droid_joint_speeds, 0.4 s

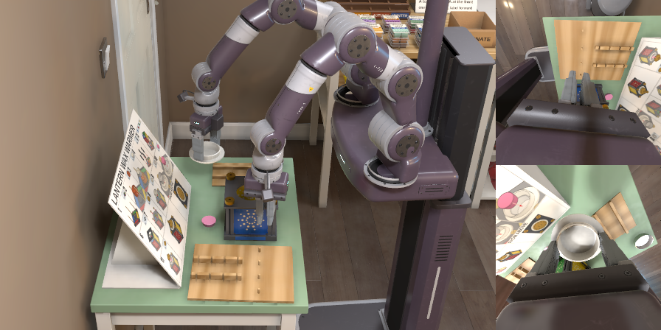R joints -11 36 16 87 -1 40 -133, 496 -104 147, 0 -1 -100, -57 -82 1, 76. L joints 14 9 28 110 1 33 -121, 375 266 184, -1 -1 -100, 96 -28 0, 13. Torso joints 752. Base. Camera 552 1551 1213, -9 -82 -56, -100 9 1

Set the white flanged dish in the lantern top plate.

[-0.53, -0.33, -0.01, 0.24, 0.00, 0.11, 0.13, 0.26, 0.00, 0.00, 0.00, 0.00, 0.00, 0.00, 0.00, 0.87, 0.000, 0.000, 0.000, 0.000]
